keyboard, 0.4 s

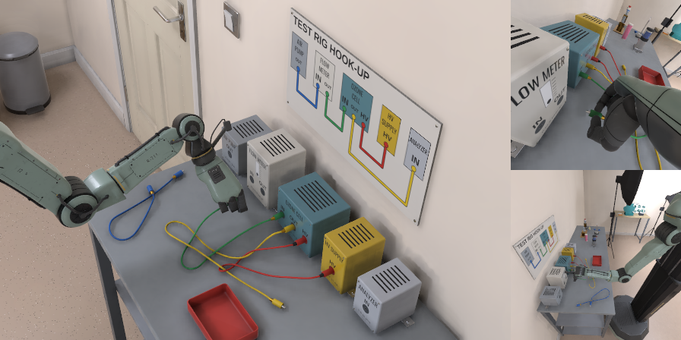R -45 1321 1335, 18 96 22, 50 10 -86, 0, tips 22 42 128, 25 68 130, 8 54 76, -14 52 67. Base. Camera 1366, 0 67 74, 100 -1 0

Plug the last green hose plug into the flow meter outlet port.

> d24 f4 w15 k1 e4 j1
